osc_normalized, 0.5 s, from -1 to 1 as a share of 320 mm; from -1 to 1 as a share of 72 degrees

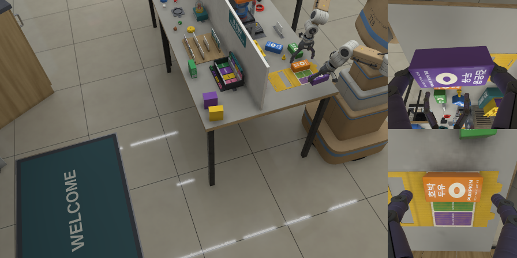R 453 -109 836, 2 -1 -100, -100 2 -2, 118, tips 0 -68 146, 0 67 147. L 456 92 879, 4 -37 -93, 99 10 0, 98, tips 0 57 147, 0 -58 147. Base. Camera 1429 1253 2342, -12 -57 -81, -96 27 -5

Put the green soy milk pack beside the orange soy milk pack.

[-0.047, -0.200, 0.075, 0.037, -0.064, -0.539, -0.87, 0.000, 0.000, 0.000, 0.000, 0.000, 0.000, -0.015, -0.042, -0.009, -0.009, -0.004, -0.055, -0.32, 0.000, 0.004, -0.003, 0.000, 0.003, 0.000, 0.000, 0.000, 0.000]
